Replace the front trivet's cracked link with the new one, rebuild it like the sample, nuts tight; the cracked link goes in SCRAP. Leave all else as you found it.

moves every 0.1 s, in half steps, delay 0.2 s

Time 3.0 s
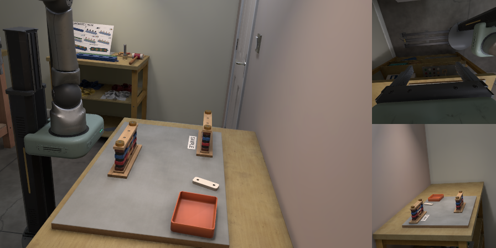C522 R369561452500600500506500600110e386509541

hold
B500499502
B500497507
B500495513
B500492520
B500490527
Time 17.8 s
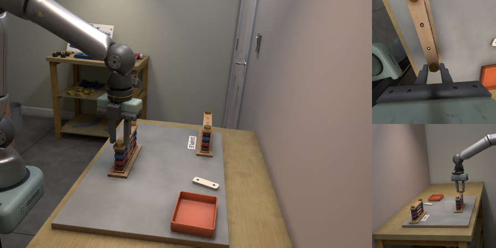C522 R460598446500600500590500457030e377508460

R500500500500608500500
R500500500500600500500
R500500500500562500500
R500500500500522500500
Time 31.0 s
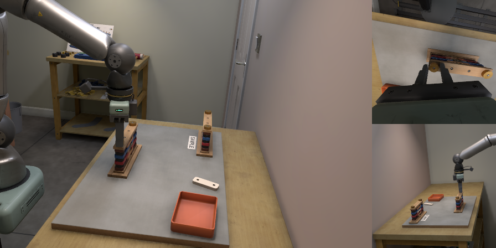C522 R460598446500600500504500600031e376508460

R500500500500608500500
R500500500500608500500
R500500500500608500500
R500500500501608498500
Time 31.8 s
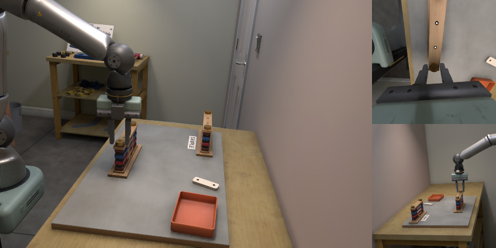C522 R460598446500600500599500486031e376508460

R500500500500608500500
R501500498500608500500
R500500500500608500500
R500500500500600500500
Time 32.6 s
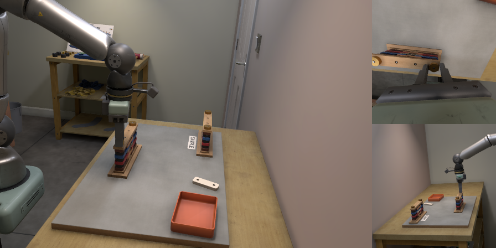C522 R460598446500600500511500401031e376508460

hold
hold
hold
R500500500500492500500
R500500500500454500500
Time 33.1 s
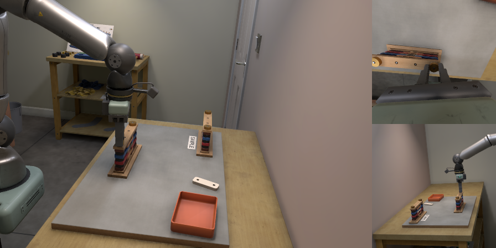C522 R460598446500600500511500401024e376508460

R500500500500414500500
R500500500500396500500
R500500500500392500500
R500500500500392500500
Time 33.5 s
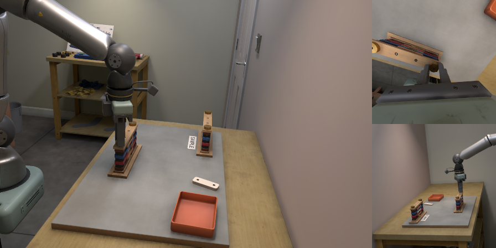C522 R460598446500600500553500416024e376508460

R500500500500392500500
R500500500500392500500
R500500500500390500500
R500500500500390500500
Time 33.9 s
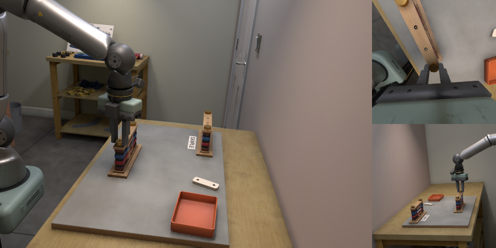C522 R460598446500600500598500483024e376508460

R500500500500392500500
R500500500500392500500
R500500500500392500500
R500500500500392500500
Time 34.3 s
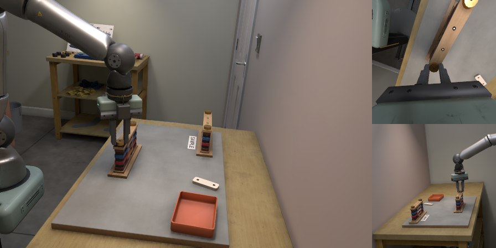C522 R460598446500600500579500562024e376508460

R500500500500392500500
R500500500500392500500
R500500500500392500500
R500500500500392500500
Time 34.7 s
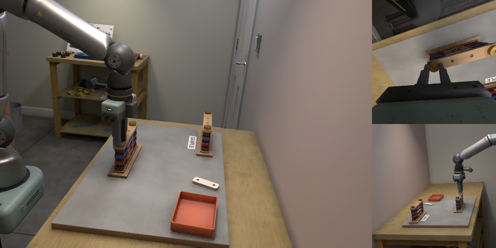C522 R460598446500600500507500600024e376508460

R500500500500392500500
R500500500500390500500
R500500500498392499500
R500500500498392499500
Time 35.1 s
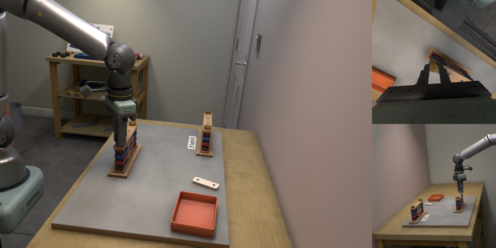C522 R460598446500600500431500572024e376508460

R500500500500392500500
R500500500500392500500
R500500500500392500500
R500500500500392500500
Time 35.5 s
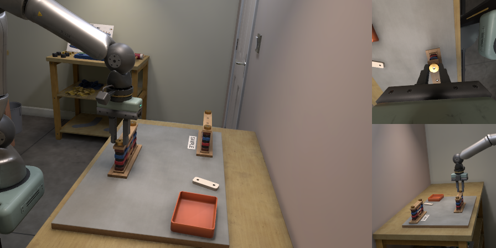C522 R460598446500600500400500497024e376508459

R500500500500392500500
R500500500500392500500
R500498500500398500500
R500494500500436500500
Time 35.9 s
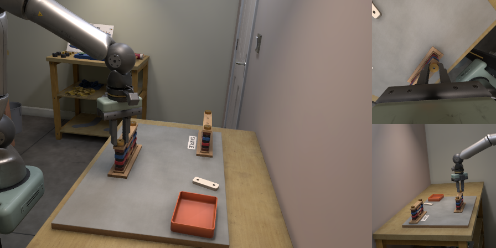C522 R460598446500600500435500424024e376508459

R500490500
hold
hold
hold
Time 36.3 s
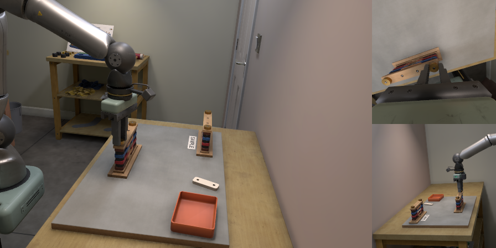C522 R460597447500600500468500405024e376508459

R500500500
R500504500
R500504500
R500502500500500500510
R500500500500500500507
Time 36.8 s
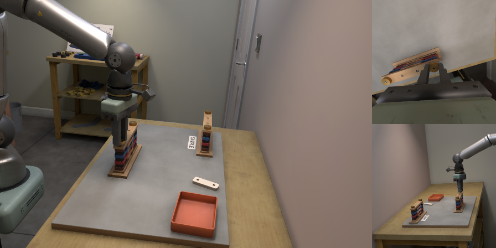C522 R460598446500600500468500405024e376508459

hold
hold
R500502500500506500500
R500502500500546500500
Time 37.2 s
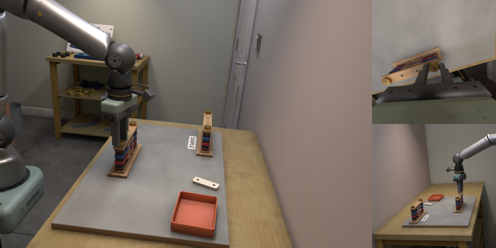C522 R460598446500600500468500405031e376508459

R500500500500588500500
R500500500500604500500
R500500500500608500500
R500500500500608500500
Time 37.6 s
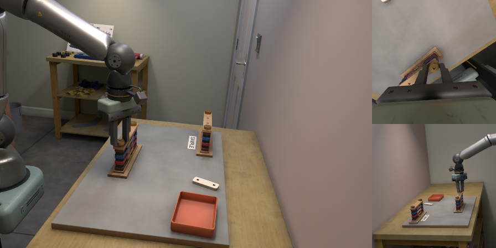C522 R460598446500600500423500436031e376508459

R500500500500608500500
R500500500500608500500
R500500500500608500500
R500500500500608500500
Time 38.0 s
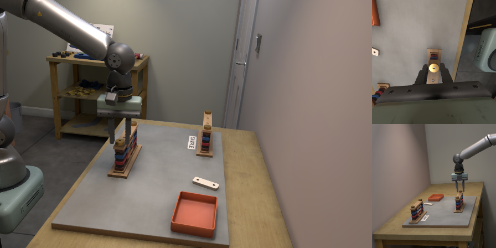C522 R460598446500600500401500514031e376508459

R500500500500610500500
R500500500500610500500
R500500500500608500500
R500500500500608500500
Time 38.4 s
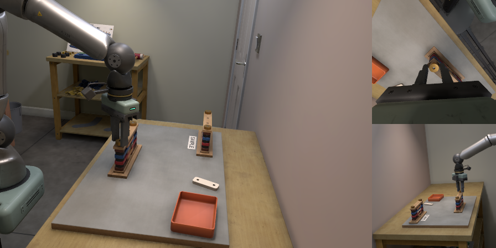C522 R460598446500600500444500583031e376508459

R500500500500608500500
R500500500502608501500
R500500500502600501500
R500500500500562500500
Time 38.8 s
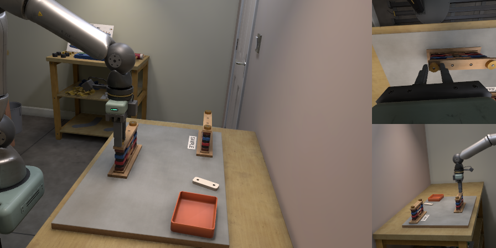C522 R460598446500600500524500597031e376508460

hold
hold
R500500500500500500490
hold
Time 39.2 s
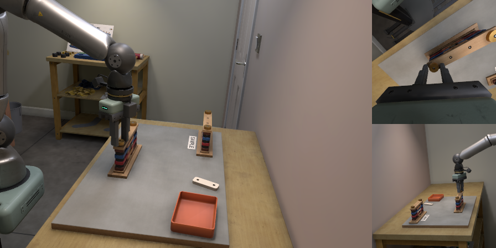C522 R460598446500600500550500587031e376508460

hold
hold
R500500500500492500500
R500498500500454500500
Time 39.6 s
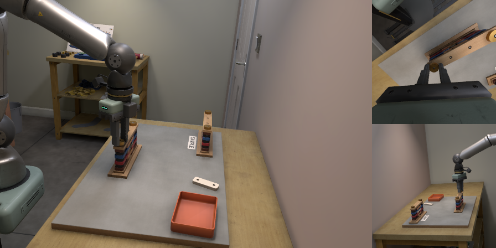C522 R460598446500600500550500587024e376508460

R500498500500412500500
R500500500500396500500
R500500500500392500500
R500498500500390500500
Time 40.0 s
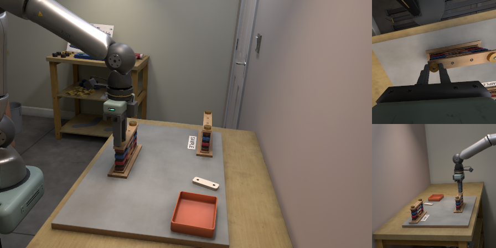C522 R460598446500600500497500600024e376508460

R500498500500392500500
R500498500500392500500
R500498500500392500500
R500500500500392500500
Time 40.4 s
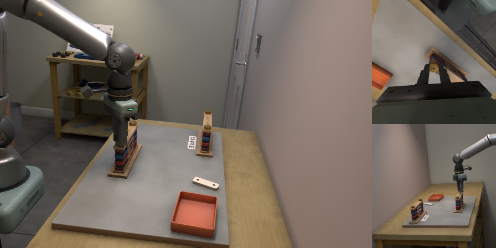C522 R460598446500600500424500564024e376508460

R500500500500390500500
R500500500500392500500
R500500500500392500500
R500500500500392500500
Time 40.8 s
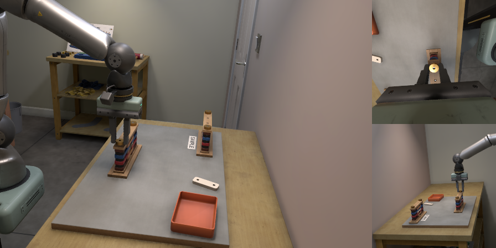C522 R460598446500600500401500487024e376508459

R500500500500392500500
R500500500500392500500
R500498500500400500500
R500494500500438500500
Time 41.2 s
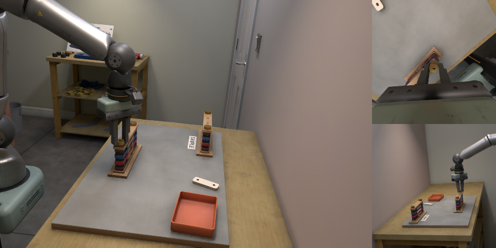C522 R460598446500600500443500418024e376508460

R500492500500478500500
R500494500
hold
hold
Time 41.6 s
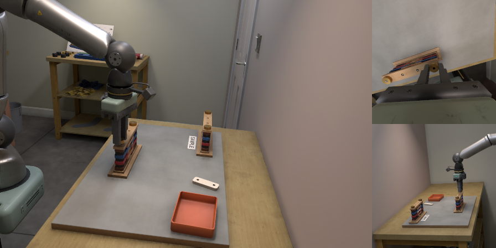C522 R460596446500600500469500405024e376508459

R499484497500508500500
R498472490500520500500
R497482472500550500500
R497500457500582500500
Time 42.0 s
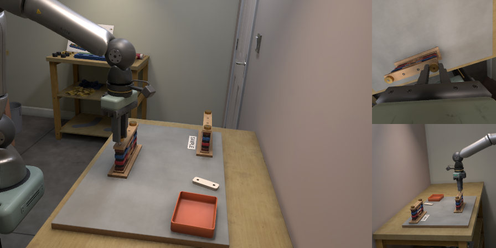C522 R460593445500600500462500408024e375508458

R496510450500598500500
R494516449500602500500
R495522452500600500500
R496526454498600499500
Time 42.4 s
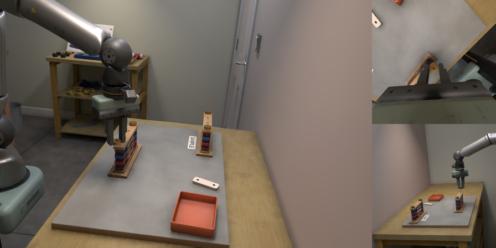C522 R459595435500600500411500454024e377508458

R497532459498600499500
R495536463500602500500
R497542468500600500500e532506506
R499544473500600500500
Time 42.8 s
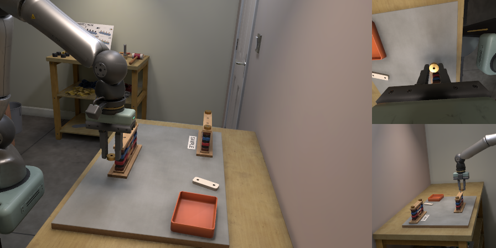C522 R458602426500600500405500530024e382509460

R497548479500602500500
R498550486500600500500
R500548491500594500500
R500544496500582500500
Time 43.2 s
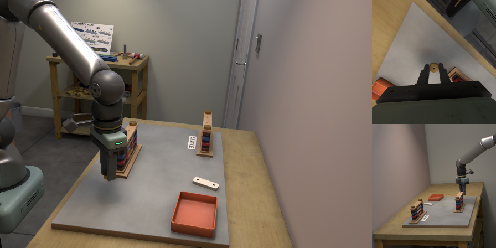C522 R458613421500600500453500588024e390511463

R501536498500550500500
R501528498
R500516500500502500500
hold
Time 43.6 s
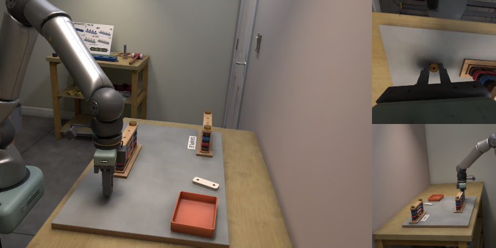C522 R458621420500600500492500600024e398514466

hold
R500500500500500500512
hold
hold
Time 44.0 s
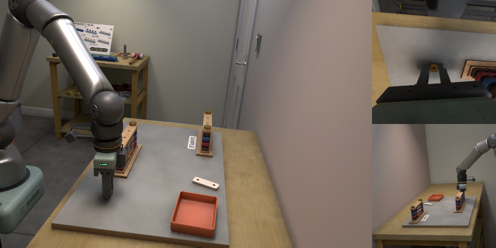C522 R458622420500600500492500600036e398514466

hold
R500486500
R500464500
R499438502500506500500
R500416504500518500500
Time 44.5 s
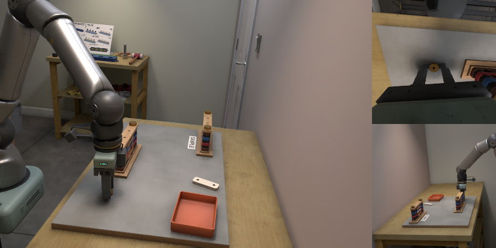C522 R458619420500600500492500600036e395513466

R501416518500540500500
R504432539500568500500
R507450558500586500500
R506464569500592500500
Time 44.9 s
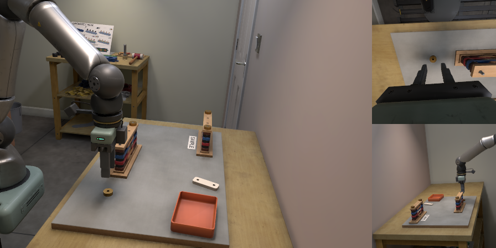C522 R458602423500600500515500599036e383509463

R506474573500592500500
R507480578502590501500
R507484578502590501500
R506488579500592500500
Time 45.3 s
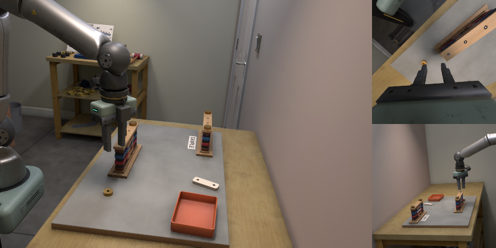C522 R460595439500600499575500567036e376508459

R507492578500592500500
R508494580501592498500
R508496580501592498500
R508500580502590501500
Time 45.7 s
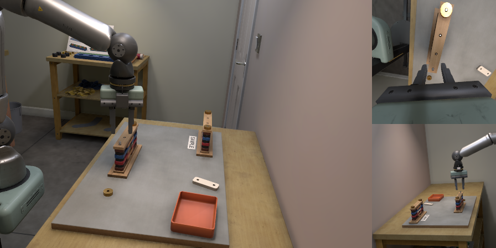C522 R461592456500600499600500503036e374508460

R508504580502590501503
R508506580500590500500
R504510568501580498500
R505516548500562500500
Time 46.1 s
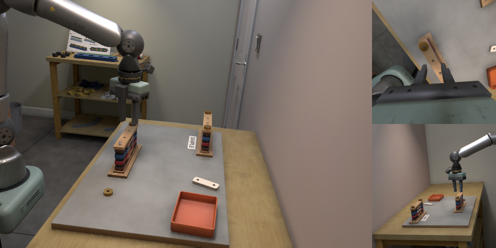C522 R462592474500600500578500438039e377508466

R503514528500540500500
hold
R499500502501504498500
hold
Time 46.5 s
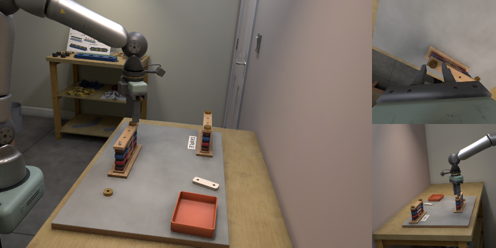C522 R463595484500600499548500412039e378509470

hold
R501506498499506502500
R499512497501514503500
R500516500502512501500
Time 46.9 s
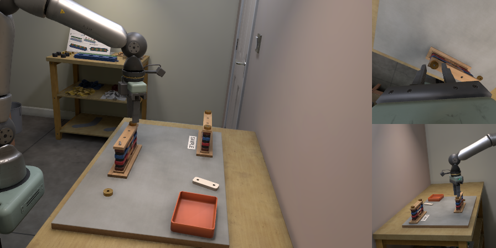C522 R463595484500600500546500411039e378509470

R500518500
R500512500
hold
hold
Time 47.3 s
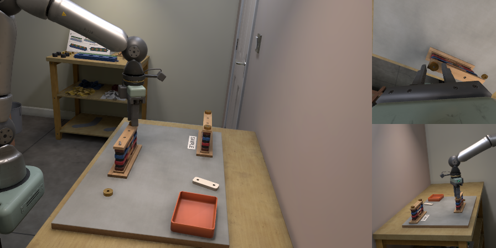C522 R463599484500600500540500408039e379509471

R500500500500500500479
hold
hold
hold
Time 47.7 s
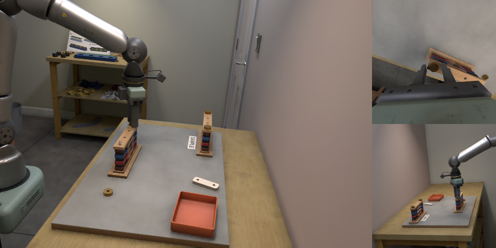C522 R463599484500600500540500409024e379509471

R500500500500492500500
R500500500500454500495
R500500500500412500500
R500500500500396500500
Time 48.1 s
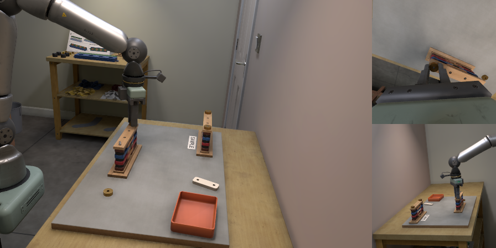C522 R463599484500600500547500412023e379509471

R500500500500392500500
R500500500500392500500
R500500500500392500500
R499500502500392500500
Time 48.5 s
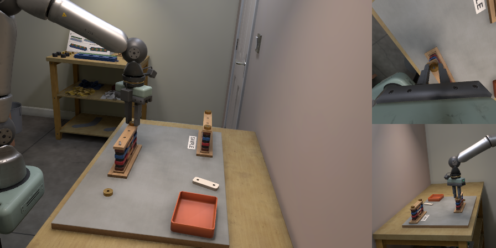C522 R463599483500600500596500472022e379509470

R499500502500392500500
R500500500500392500500
R500500500500392500500
R500500500500392500500
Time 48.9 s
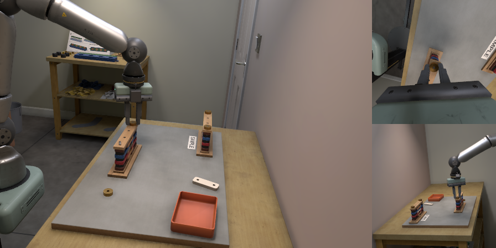C522 R463599484500600500585500552022e379509469

R500500500500392500500
R500500500500392500500
R500500500500392500500
R500500500500392500500
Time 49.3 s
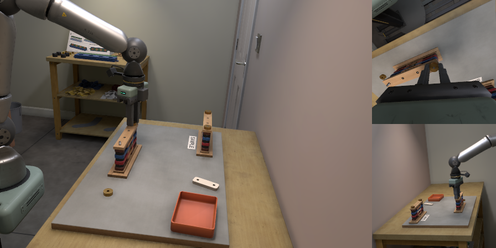C522 R463599484500600500518500598022e379509468

R500500500500392500500
R501500498500392500500
R501500498500392500500
R500500500500390500500
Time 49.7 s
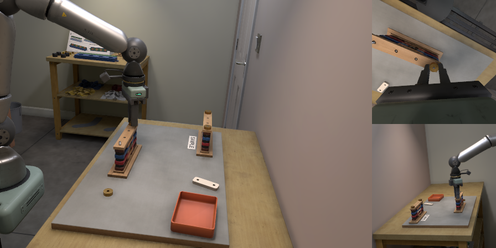C522 R463598484500600500440500580022e379509468

R500500500500392500500
R500500500500392500500
R500500500500392500500
R500500500500392500500
